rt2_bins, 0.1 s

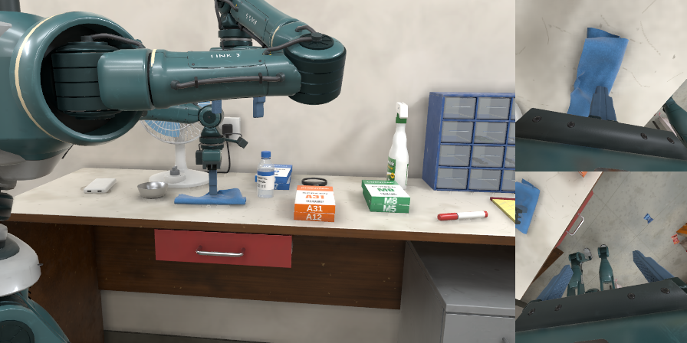R 380 -172 395, 0 0 -100, 0 -100 0, 110. L 545 96 144, 0 -1 -100, -69 -72 0, 0. Base. Camera -247 -827 469, 71 67 -22, 69 -72 1

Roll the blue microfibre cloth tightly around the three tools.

0 128 128 128 128 128 128 0 128 128 126 128 128 128 255 128 128 128
